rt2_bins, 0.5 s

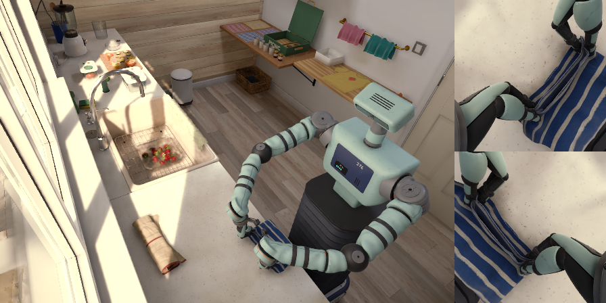R 477 -68 945, -79 -1 -61, 60 12 -79, 0, tips 12 33 106, 18 43 106, 5 44 106. L 475 83 945, -79 -1 -61, -61 10 79, 0, tips 12 -32 106, 19 -42 106, 1 -41 106. Base. Camera 985 482 2063, -40 -63 -67, -87 49 6

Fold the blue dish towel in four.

0 126 128 130 128 128 128 173 126 95 136 130 156 134 128 147 131 127 128 129 128 128 128 171 125 163 136 130 99 135 128 106 131 128 128 128
